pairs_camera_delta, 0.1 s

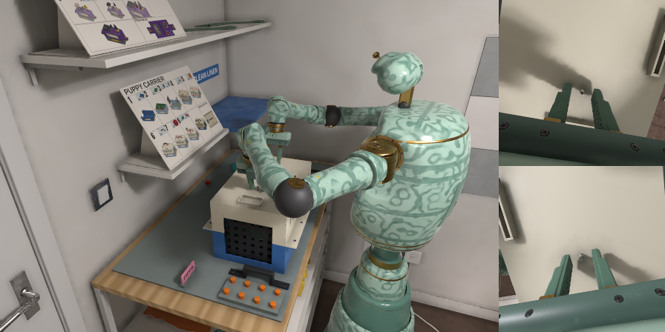R 92 -14 1306, -7 97 22, -94 -13 30, 31. L 28 70 1149, 11 74 67, 94 14 -30, 31. Base. Camera 1728, -1 -89 -45

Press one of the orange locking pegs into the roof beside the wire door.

R: position x=+6 y=-30 z=-6 rotation rx=+0.0 ry=+1.6 rz=+0.8 | L: position x=+0 y=-20 z=-10 rotation rx=+0.0 ry=+0.0 rz=+0.1 | base forward=+0 left=+0 turn_left=+0.0
